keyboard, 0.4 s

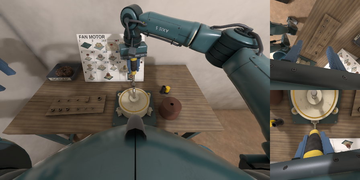R -8 295 383, 1 100 -1, -97 1 -23, 29. L -389 194 206, 0 100 1, -33 -1 94, 62. Base. Head 0 50. Camera 492, 0 77 64, 100 0 0

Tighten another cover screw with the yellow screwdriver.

R> a2 s2 q50 x28
